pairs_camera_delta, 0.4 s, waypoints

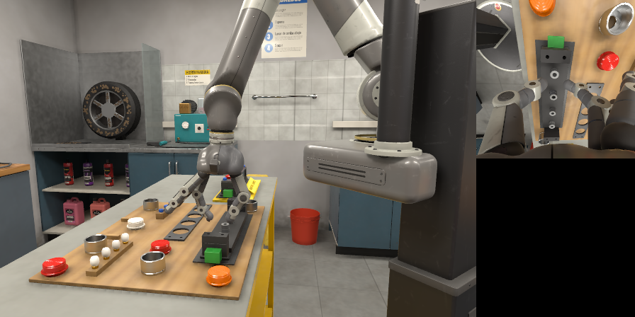R -47 136 820, -4 99 16, -99 -6 15, 30, tips 0 -28 176, 30 121 160, 0 26 178, -30 120 161. Base. Camera 369, -1 -99 -15

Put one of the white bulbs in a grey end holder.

position x=-52 y=-19 z=-24 rotation rx=-0.1 ry=+0.0 rz=-0.3 grip=-2 thumb thumb_x=+0 thumb_y=+1 thumb_z=+0 index index_x=+0 index_y=+4 index_z=-3 middle middle_x=+0 middle_y=-1 middle_z=+0 ring ring_x=+0 ring_y=+4 ring_z=-4 | base forward=+0 left=+0 turn_left=+0.0
